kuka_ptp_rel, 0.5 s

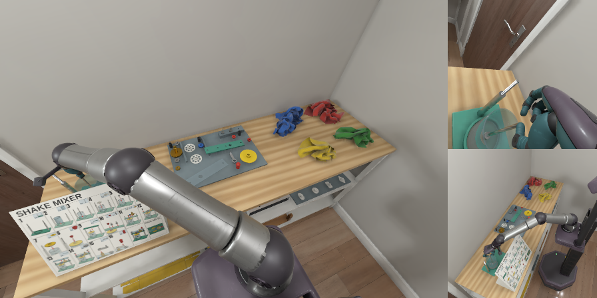R joints -44 65 -3 45 -6 28 6, 630 532 190, 10 1 -99, 76 65 8, 5, tips 18 32 107, 20 60 108, 6 44 66, -10 43 57, -22 42 52. Torso joints 810. Base. Camera 16 128 832, 61 -25 -75, -37 -93 0

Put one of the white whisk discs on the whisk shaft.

PTP_REL {A1 -0.02, A2 0.02, A3 0.01, A4 -0.24, A5 0.00, A6 0.23, A7 0.00}
GRIP(3.9)
SET_index({index_x -1.6, index_y -0.8, index_z 0.0})
SET_middle({middle_x 0.0, middle_y -0.6, middle_z 5.0})
SET_ring({ring_x 0.1, ring_y -2.5, ring_z 4.7})
SET_little({little_x 0.2, little_y -2.4, little_z 5.1})
